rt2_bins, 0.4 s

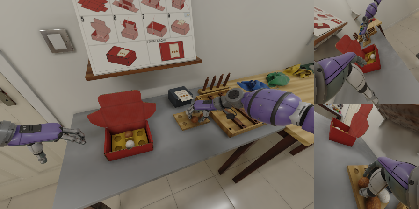R 531 -330 41, 11 12 -99, 65 75 17, 35, tips 15 18 125, 24 68 126, 6 69 126, -10 40 66. L 438 230 145, 2 -7 -100, -34 94 -8, 96, tips 15 12 123, 24 -106 124, 6 -106 125, -10 -40 67. Base. Head -15 42. Camera 164 -22 530, 72 -19 -67, -26 -97 0

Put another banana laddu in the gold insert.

0 128 128 128 128 128 128 208 129 137 126 127 126 127 128 124 127 128 128 126 128 128 128 128 128 128 0 128 128 128 128 128 128 128 128 128 128 128 128 128 128 128 128 128
